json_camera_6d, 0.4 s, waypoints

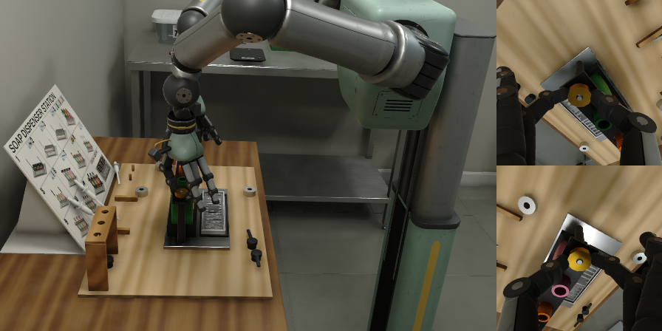R -163 -54 1498, -5 90 43, 80 -22 56, 23, tips 0 -20 144, 23 77 145, 0 20 146, -23 87 141. L -150 55 1273, -5 90 43, -78 -31 55, 24, tips 0 22 144, 23 -84 143, 0 -19 146, -23 -82 144. Base. Camera 764, 6 -90 -43
{"right": {"position": [-0.163, -0.054, 1.498], "rotation": [-0.598, -0.377, 0.708, 0.800, -0.221, 0.558], "gripper": 0.023, "thumb": [0.000, -0.020, 0.144], "index": [0.023, 0.077, 0.145], "middle": [0.000, 0.020, 0.146], "ring": [-0.023, 0.087, 0.141]}, "left": {"position": [-0.150, 0.055, 1.273], "rotation": [-0.625, 0.306, -0.719, -0.779, -0.308, 0.546], "gripper": 0.024, "thumb": [0.000, 0.022, 0.144], "index": [0.023, -0.084, 0.143], "middle": [0.000, -0.019, 0.146], "ring": [-0.023, -0.082, 0.144]}, "base": [0.000, 0.000, 0.000]}

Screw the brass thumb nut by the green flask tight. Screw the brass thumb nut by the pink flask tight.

{"right": {"position": [-0.164, -0.055, 1.498], "rotation": [0.235, -0.409, 0.882, 0.970, 0.154, -0.187], "gripper": 0.008, "thumb": [0.000, -0.007, 0.139], "index": [0.023, 0.077, 0.145], "middle": [0.000, -0.004, 0.136], "ring": [-0.023, 0.081, 0.144]}, "left": {"position": [-0.149, 0.054, 1.274], "rotation": [-0.998, -0.044, -0.039, -0.016, -0.437, 0.899], "gripper": 0.009, "thumb": [0.000, 0.008, 0.139], "index": [0.023, -0.089, 0.140], "middle": [0.000, 0.004, 0.137], "ring": [-0.023, -0.081, 0.144]}, "base": [0.000, 0.000, 0.000]}
